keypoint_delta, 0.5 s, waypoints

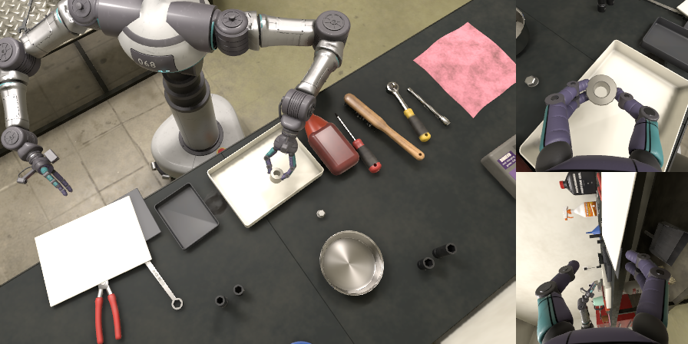R -490 917 299, 70 11 -71, -8 99 7, 50, tips 0 -31 96, 8 30 97, -8 31 97. L 47 878 325, -27 65 -71, -93 1 36, 22, tips 0 17 95, 8 -17 97, -8 -17 96. Camera 965, 0 94 35, 100 0 0

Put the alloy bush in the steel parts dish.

R500500500500496500500505500t500500500i500500500m500500500 L548504398621478455596478498t500482492i500517494m500515495
